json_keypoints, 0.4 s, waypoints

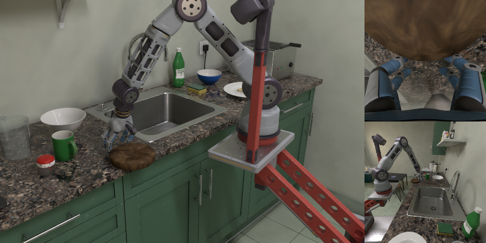R 681 353 197, 29 -3 -96, 13 99 1, 68, tips 19 -41 147, 18 44 146, -18 40 147, -18 -40 147. Camera -332 1301 900, 54 -74 -40, -81 -59 1
{"arm": {"points": [645.9, 357.0, 312.1, 674.9, 309.4, 197.1, 686.6, 396.8, 197.6], "thumb": [18.8, -40.5, 146.6], "index": [18.4, 43.7, 146.4], "middle": [-18.4, 40.2, 146.6], "ring": [-18.4, -40.1, 146.6]}}

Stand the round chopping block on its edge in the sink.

{"arm": {"points": [633.6, 382.3, 368.5, 673.8, 318.5, 266.3, 678.5, 400.0, 251.0], "thumb": [19.0, -40.4, 146.3], "index": [18.4, 40.0, 146.4], "middle": [-18.4, 40.4, 146.8], "ring": [-18.4, -40.4, 146.7]}}
